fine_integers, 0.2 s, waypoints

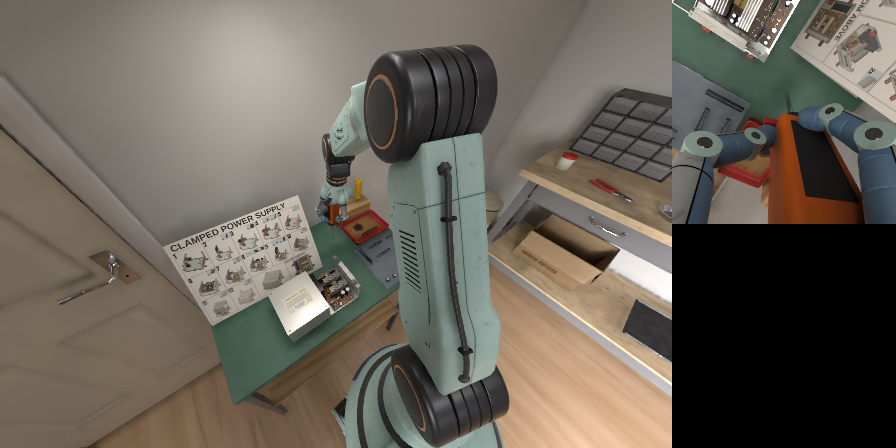R 478 -134 235, 4 3 -100, 100 5 4, 32, tips 0 -14 143, 28 5 145, -20 22 145. Base. Camera 36 164 769, 56 -39 -73, -57 -82 0
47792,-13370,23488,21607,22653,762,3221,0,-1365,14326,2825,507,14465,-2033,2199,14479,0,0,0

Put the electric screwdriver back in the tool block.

52133,-18025,23195,21322,22806,785,1709,0,870,12891,-1075,-990,12065,1043,-36,12381,-8,3,0
